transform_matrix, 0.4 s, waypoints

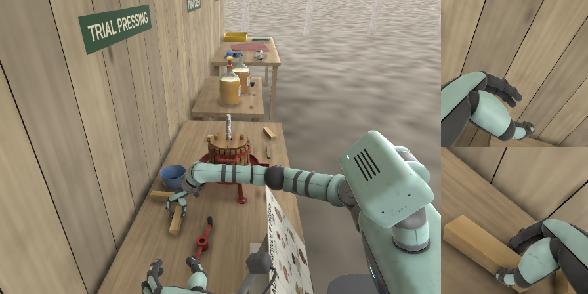R 742 -381 27, -1 21 -98, 100 3 0, 24, tips 13 16 105, 21 53 106, 6 53 106. L 572 183 440, 32 -90 -29, -94 -34 0, 34, tips 13 -15 105, 20 -62 105, 6 -63 105. Base. Camera 464 476 816, 10 -87 -48, -99 -10 -2
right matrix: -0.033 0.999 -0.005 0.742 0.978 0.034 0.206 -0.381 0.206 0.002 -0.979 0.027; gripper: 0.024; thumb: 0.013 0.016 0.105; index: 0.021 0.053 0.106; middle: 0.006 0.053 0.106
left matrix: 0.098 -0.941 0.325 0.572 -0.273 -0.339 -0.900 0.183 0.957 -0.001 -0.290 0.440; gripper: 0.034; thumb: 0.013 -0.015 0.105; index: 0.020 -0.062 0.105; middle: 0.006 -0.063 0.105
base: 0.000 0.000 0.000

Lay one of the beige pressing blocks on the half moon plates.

right matrix: 0.416 0.904 0.096 0.719 0.884 -0.427 0.192 -0.375 0.215 0.005 -0.977 0.156; gripper: 0.010; thumb: 0.016 0.038 0.099; index: 0.018 0.042 0.103; middle: 0.005 0.042 0.101
left matrix: 0.098 -0.941 0.325 0.571 -0.275 -0.339 -0.900 0.183 0.956 -0.002 -0.292 0.440; index: 0.020 -0.063 0.106; middle: 0.006 -0.062 0.105
